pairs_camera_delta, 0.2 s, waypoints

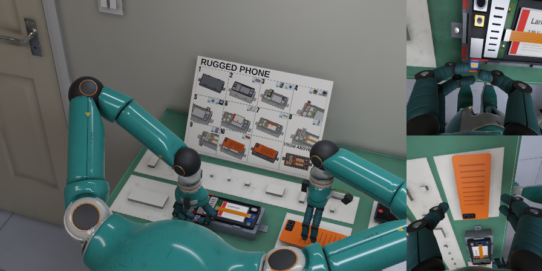R 294 226 1674, 1 77 64, -40 59 -70, 95, tips 0 -57 146, 12 55 147, -12 55 146. L -21 236 1744, 9 73 68, 95 14 -28, 7, tips 0 15 130, 12 -14 131, -12 -5 130. Base. Camera 1331, -2 -77 -64

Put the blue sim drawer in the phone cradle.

R: position x=+1 y=+0 z=+0 rotation rx=+0.0 ry=+0.2 rz=+0.2 grip=+1 thumb thumb_x=+0 thumb_y=+1 thumb_z=+0 index index_x=+0 index_y=+0 index_z=+0 middle middle_x=+0 middle_y=+0 middle_z=+0 | L: position x=+1 y=-1 z=+1 rotation rx=-0.3 ry=-0.1 rz=+0.3 grip=-7 thumb thumb_x=+0 thumb_y=-3 thumb_z=-1 index index_x=+0 index_y=+5 index_z=-2 middle middle_x=+0 middle_y=-1 middle_z=+0 | base forward=+0 left=+0 turn_left=+0.0
